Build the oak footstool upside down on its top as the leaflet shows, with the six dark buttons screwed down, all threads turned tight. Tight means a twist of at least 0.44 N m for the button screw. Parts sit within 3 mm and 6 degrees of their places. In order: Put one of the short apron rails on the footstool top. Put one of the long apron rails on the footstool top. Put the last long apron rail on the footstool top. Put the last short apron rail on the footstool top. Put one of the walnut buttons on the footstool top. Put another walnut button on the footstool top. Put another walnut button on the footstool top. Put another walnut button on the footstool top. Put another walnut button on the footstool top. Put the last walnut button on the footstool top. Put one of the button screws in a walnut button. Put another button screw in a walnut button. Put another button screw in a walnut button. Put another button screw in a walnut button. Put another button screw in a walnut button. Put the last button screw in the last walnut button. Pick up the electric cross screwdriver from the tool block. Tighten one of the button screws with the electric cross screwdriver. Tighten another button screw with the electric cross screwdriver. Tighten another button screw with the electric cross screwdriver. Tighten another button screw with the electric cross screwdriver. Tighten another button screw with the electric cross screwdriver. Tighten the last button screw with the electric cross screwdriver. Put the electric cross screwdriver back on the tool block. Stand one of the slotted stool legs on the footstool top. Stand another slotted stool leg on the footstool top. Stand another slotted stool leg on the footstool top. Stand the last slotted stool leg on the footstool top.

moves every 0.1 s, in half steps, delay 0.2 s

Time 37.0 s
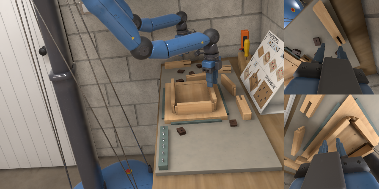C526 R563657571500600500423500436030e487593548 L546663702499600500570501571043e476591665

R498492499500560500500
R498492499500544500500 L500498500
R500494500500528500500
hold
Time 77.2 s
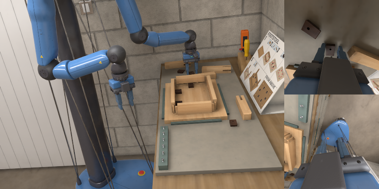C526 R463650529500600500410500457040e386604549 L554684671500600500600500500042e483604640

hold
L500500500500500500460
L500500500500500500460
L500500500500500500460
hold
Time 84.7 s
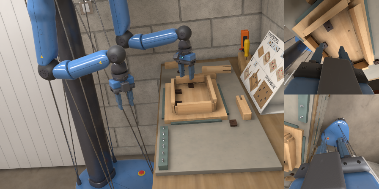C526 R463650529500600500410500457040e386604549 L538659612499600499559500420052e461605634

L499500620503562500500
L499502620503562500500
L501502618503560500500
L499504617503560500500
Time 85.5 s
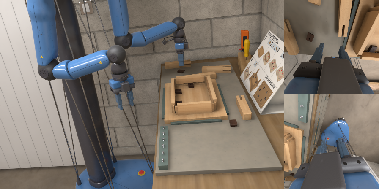C526 R463650529500600500410500457040e386604549 L538660663500600499473499404052e466606633

L499564574502520501500
L500556543502512501500
L499540517
L499522504
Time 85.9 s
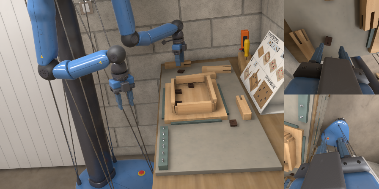C526 R463650529500600500410500457040e386604549 L537671682500600499453499412052e473605638

hold
hold
hold
L499516502501502498490
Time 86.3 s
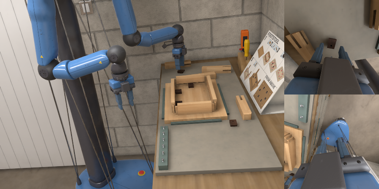C526 R463650529500600500410500457040e386604549 L537675683500600500452500412052e473605638

L499532502501504498500
L499536502
L500532500
L500520500
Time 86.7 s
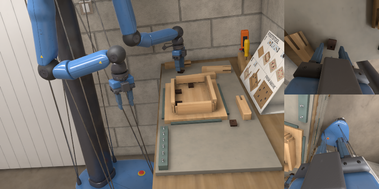C526 R463650529500600500410500457040e386604549 L537680683500600500450500413045e473605638

hold
hold
hold
hold
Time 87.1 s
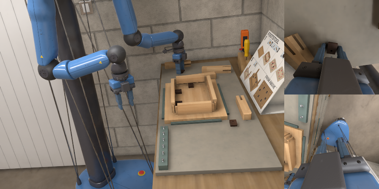C526 R463650529500600500410500457040e386604549 L537684683500600500450501413042e474605638

hold
L500500500500500500460
L500500500500500500460
L500500500500500500460
hold
L500498500500500500463
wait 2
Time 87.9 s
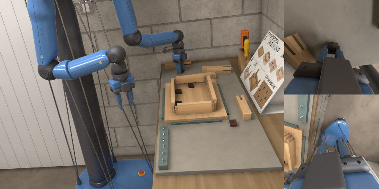C526 R463650529500600500410500457040e386604549 L537684683500600501450501413027e474605638

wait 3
L498486499
L500466497
L504438488500498500500
L508418473500496500500
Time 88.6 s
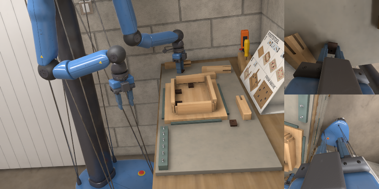C526 R463650529500600500410500457040e386604549 L537681683500600501450501413027e473605638

L511418446499492502500
L516432419499488502500
L522452401500484500500
L525472391498482499500
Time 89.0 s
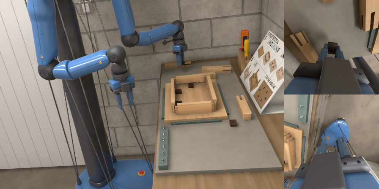C526 R463650529500600500410500457040e386604549 L539665675500600501455501411027e469606634

L526486389497482500500
L526496387497484500500
L526500387498484499500
L526502387498482499500
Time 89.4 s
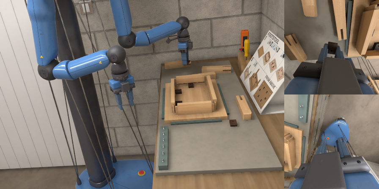C526 R463650529500600500410500457040e386604549 L545659651500600501467501406027e467606633

L526504387497482500500
L527506385497482500500
L527516388499482502500
L527528392500484500500
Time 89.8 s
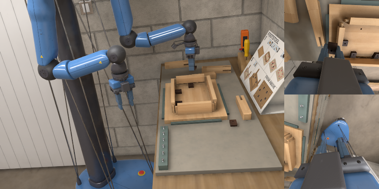C526 R463650529500600500410500457040e386604549 L550659626500600501480501402027e472605632

L522546409498488499500
L516560429
L509554459498496499500
L502540484
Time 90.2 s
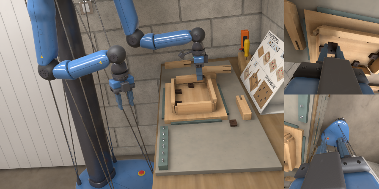C526 R463650529500600500410500457040e386604549 L556667605500600501490501401027e481604628

L500522497
hold
hold
L500510500
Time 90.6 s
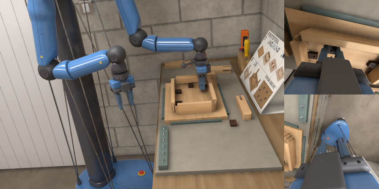C526 R463650529500600500410500457040e386604549 L556675601500600501491501400027e482604627

L500520500499500502500
L500518500
L503514500
L506508499
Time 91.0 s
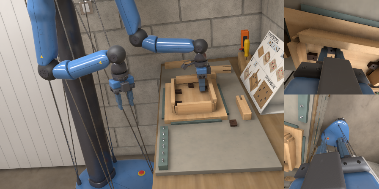C526 R463650529500600500410500457040e386604549 L556678601500600500491500400027e483604627

L510502500
L513502500
L511502498
hold
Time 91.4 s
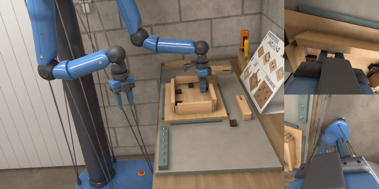C526 R463649529501600500410500457040e386604549 L558679601500600500491500400027e485603627

L504502501
hold
hold
L500502500500500500513
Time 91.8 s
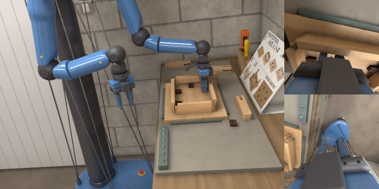C526 R463650529500600500410500457040e386604549 L559679601500600500491500400027e486603626

hold
hold
hold
hold
hold
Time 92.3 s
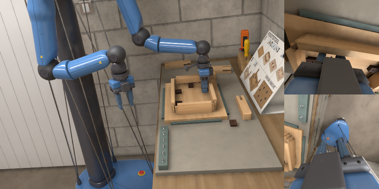C526 R463650529500600500410500457040e386604549 L559679601500600500491500400040e485603626

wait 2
L500482500500500500512
L500460500
L499428502
L502402504
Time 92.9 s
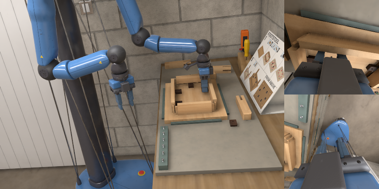C526 R463650529500600500410500457040e386604549 L559675601500600500491500400044e485603627

L514390515500502500500
L524390528500508500500
L537412541500530500500
L545438549502554501500
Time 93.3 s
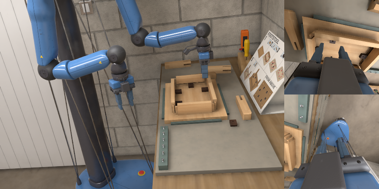C526 R463650529500600500410500457040e386604549 L562652604501600500488500401052e486603627

L546460552502566501500
L546478552500570500500
L544490551500570500500
L545498549500570500500
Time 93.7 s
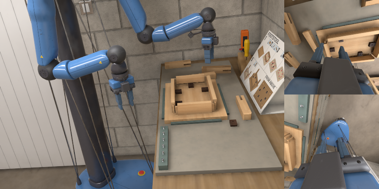C526 R463650529500600500410500457040e386604549 L572642615500600500445500417052e495601628

L545506549501570498500
L544518551501568498500
L547540553503560500500
L547562553501548498500
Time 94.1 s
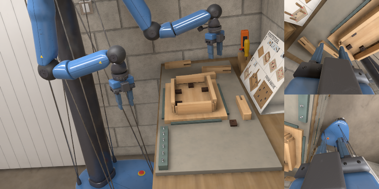C526 R463650529500600500410500457040e386604549 L582644627500600499410500456052e503598631

L537584541500528500500
L525594527
L510576513
L502548504
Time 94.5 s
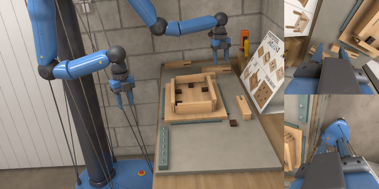C526 R463650529500600500410500457040e386604549 L590661636499600500402499478052e511594634

L500524500
hold
hold
hold
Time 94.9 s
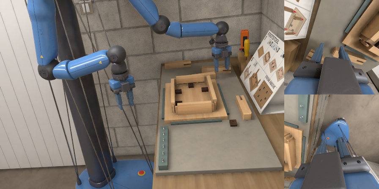C526 R463650529500600500410500457040e386604549 L590668637499600500402499478052e513593634

B500499499
B503493493
B508482482
B514470470
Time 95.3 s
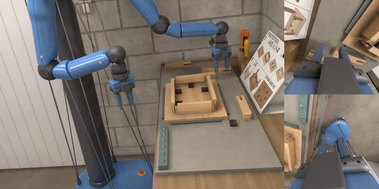C526 R462649528500600499409500458040e386604548 L591668635500600500402499479052e512593632

B518459459
B521451451
B523446446
B523445445
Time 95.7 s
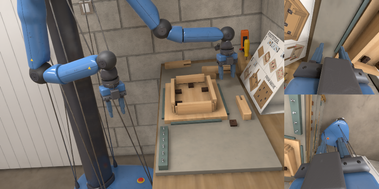C526 R450649505500600499405500469040e376604535 L590668596499600500400499491052e512593603

B522448448
B519454453
B516462460
B512472471
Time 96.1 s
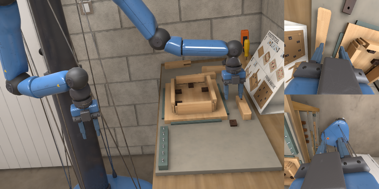C526 R427650476500600500401500485040e360604518 L580668542500600501400500507052e505593563

B507485483
hold
hold
hold
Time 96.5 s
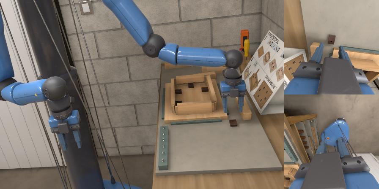C526 R418650466501600500400501491040e353604513 L574667523500600501401500513052e501593549

hold
hold
hold
hold
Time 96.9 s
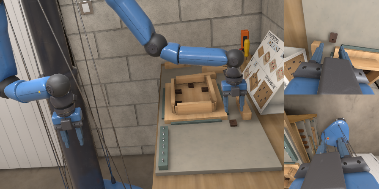C526 R419649469500600499400500490040e354604513 L576668526499600500401499513052e501593550

hold
hold
hold
L500516500500500500490
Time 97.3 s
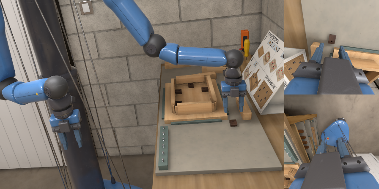C526 R419650467500600500400500490040e354604513 L575668525500600500401500513052e501593550

L498532496
L498550493
L498562496
L500554500498500499500
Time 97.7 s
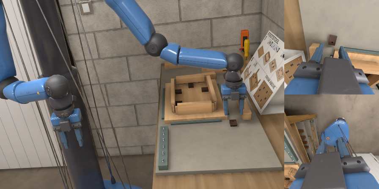C526 R419650468500600500400500490040e354604513 L575675525499600500401499513050e503592549

L502538501
L500518500
hold
hold
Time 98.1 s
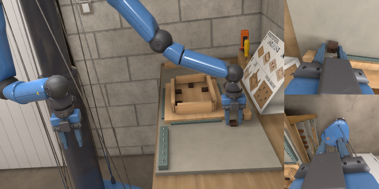C526 R419650468500600500400500490040e354604513 L575684524500600500401500513042e508588547

hold
L500500500
hold
L502500501500500500460
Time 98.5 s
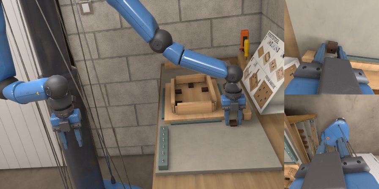C526 R419650468500600500400500490040e354604513 L575684524500600500401500513042e508589547

L502498501500500500460
L499498502500500500460
hold
L500500500500500500468
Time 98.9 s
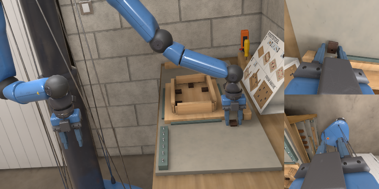C526 R419650468500600500400500490040e354604513 L575684524500600500401500513032e508589547

hold
hold
hold
hold
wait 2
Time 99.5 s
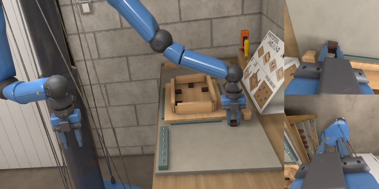C526 R419650468500600500400500490040e354604513 L575684524500600500401500513027e508588547

hold
L500500497
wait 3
L500484500
L500462500
L499430502
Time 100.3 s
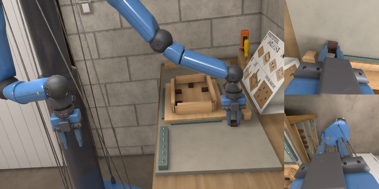C526 R419650468500600500400500490040e354604513 L575683524500600500401500513027e507589547

L498402503
L494386511
L489386522500496503500
L481402538500478503500
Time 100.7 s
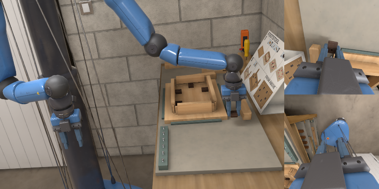C526 R419650468500600500400500490040e354604513 L575666524500600500401500513027e499594550

L475422549500456500500
L474446553500442500500
L476468552500434503500
L476482552500430503500
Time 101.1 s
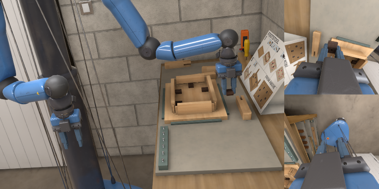C526 R419650468500600500400500490040e354604513 L570646533501600499401501490027e493598555

L474488553502430501500
L474496553502432501500
L474500553500432500500
L473506552500432500500
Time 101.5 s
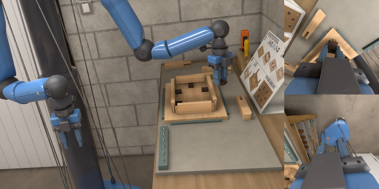C526 R419650468500600500400500490040e354604513 L565642545500600500420500441027e487600559

L473512552500432500500
L474522553500432500500
L474534553502434501500
L474562553502452501500
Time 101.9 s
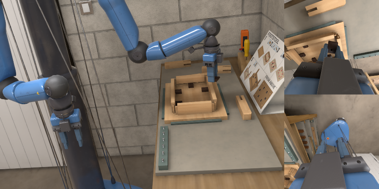C526 R419650468500600500400500490040e354604513 L559644557500600499461499408027e480603563

L476590552501474498500
L483604535501488498500
L491602516
L496576505
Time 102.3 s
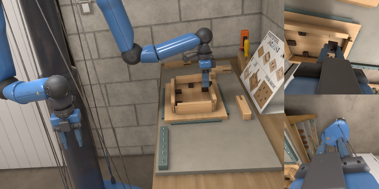C526 R419650468500600500400500490040e354604513 L553660568500600500491500400027e474604565

L499548502
L502522501
hold
hold
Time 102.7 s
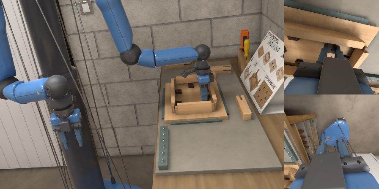C526 R419650468500600500400500490040e354604513 L553675569500600500492500400027e474604565

hold
hold
L498510496499502502500
L496518495
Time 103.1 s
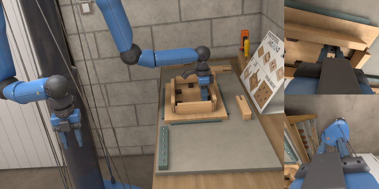C526 R419650468500600500400500490040e354604513 L553675569500600500492500400027e474604565

L500518497
L503514500
L506506499
L508502499
